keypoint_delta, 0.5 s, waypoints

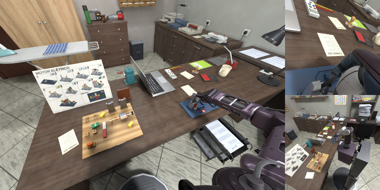R 367 549 468, -15 98 9, 41 -2 91, 7, tips 12 25 104, 13 51 106, 6 37 53, -9 36 47, -18 35 43. Base. Head -13 46. Camera 614, 0 72 70, 100 0 0

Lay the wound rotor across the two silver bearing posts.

R480460495485501466513500533t501476500i500526500m499499509r500498506l500499505 B500500500
